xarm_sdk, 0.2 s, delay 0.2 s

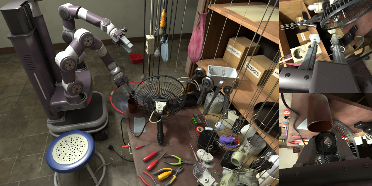R 410 -184 145, 45 -56 -69, 78 63 0, 47. L 433 -96 430, 58 -68 -44, -4 52 -85, 40. Camera 280 -1108 915, 16 75 -64, 98 -20 0
right.set_servo_cartesian([410.4, -183.9, 145.4, -179.6, 46.1, 129.5])
right.set_gripper_position(426)
left.set_servo_cartesian([432.6, -96.4, 430.1, -117.5, 15.8, -147.8])
left.set_gripper_position(359)

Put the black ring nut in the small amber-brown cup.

right.set_servo_cartesian([410.6, -184.0, 145.2, -179.8, 46.0, 129.3])
right.set_gripper_position(315)
left.set_servo_cartesian([432.8, -94.7, 428.9, -118.6, 15.8, -147.9])
